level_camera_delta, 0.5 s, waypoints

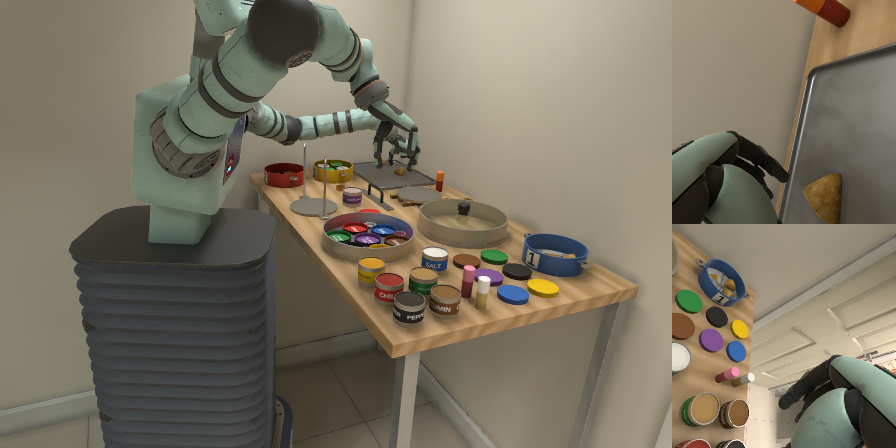R 116 251 896, -6 98 -20, 96 0 -27, 28, tips 12 11 105, 12 67 105, 6 36 62. L 232 460 1663, -2 92 40, -100 0 -4, 32, tips 13 -8 105, 13 -70 105, 6 -37 63. Base. Camera 503, 1 38 92, 100 -3 0

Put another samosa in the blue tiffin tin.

R500500499500500500501t500499500i500499500m500500500 L500526500500500500499t500500500i500500500 B500500500
